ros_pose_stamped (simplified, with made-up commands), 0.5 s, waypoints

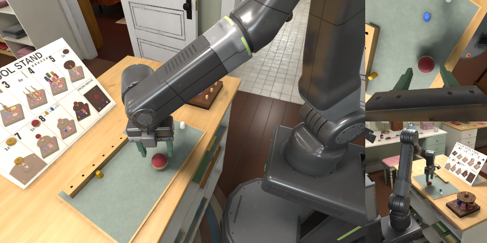R 463 230 77, 0 0 -100, -91 -41 0, 64. Base. Camera 225 498 541, 34 -62 -71, -90 -42 -6
pose: {position: {x: 0.4632, y: 0.2304, z: 0.0768}, orientation: {x: -0.841, y: 0.541, z: 0.001, w: 0.000}}
gripper: {position: 0.0641}
base: {forward: 0.0000, left: 0.0000, turn_left: 0.000}

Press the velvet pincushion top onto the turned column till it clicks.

pose: {position: {x: 0.4623, y: 0.2306, z: 0.0308}, orientation: {x: -0.843, y: 0.537, z: 0.001, w: 0.001}}
base: {forward: -0.0001, left: 0.0000, turn_left: 0.000}
